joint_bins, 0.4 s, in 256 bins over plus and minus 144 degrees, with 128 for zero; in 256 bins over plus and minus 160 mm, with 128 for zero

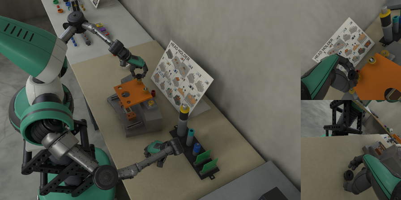R joints 53 44 -46 72 94 -104 -110, 463 -274 23, -1 1 -100, -64 77 1, 45, tips 15 17 124, 24 77 125, 6 78 125, -10 40 66, -22 39 60. L joints 116 54 -101 121 68 -72 68, 497 131 237, 0 0 -100, -100 7 0, 25, tips 16 -26 124, 24 -66 125, 6 -67 125, -10 -43 56, -22 -42 51. Torso joints 241. Base. Camera 277 -881 1168, 18 65 -74, 96 -28 -1

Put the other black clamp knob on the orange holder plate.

128 128 128 128 128 128 128 34 128 132 127 128 124 127 128 124 127 128 128 128 128 128 128 127 128 128 128 127 129 129 27 128 128 128 128 128 128 128 128 128 128 128 128 128 128 128 128 128 128 128
